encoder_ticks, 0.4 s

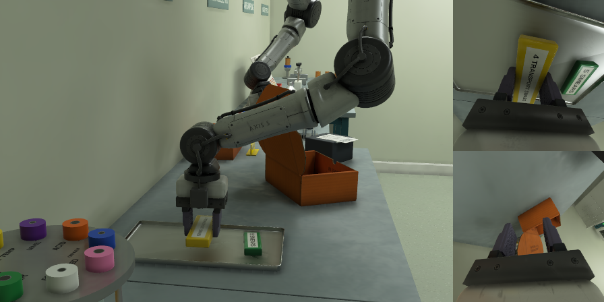R joints -57 42 -9 121 61 -48 -66, 33 -252 132, -4 59 -81, -92 28 25, 50. L joints 14 33 -42 78 36 -70 93, 413 299 40, 0 0 -100, -91 42 0, 44. Torso joints 599. Base. Camera 683 1263 432, -31 -92 -23, -95 32 0
1399,2523,1947,3420,2742,1507,1303,50,2206,2427,1567,2939,2458,1253,3108,44,599,0,0,2048

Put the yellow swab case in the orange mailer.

1399,2522,1947,3420,2741,1507,1303,50,2187,2443,1572,2976,2456,1245,3127,41,599,0,0,2048
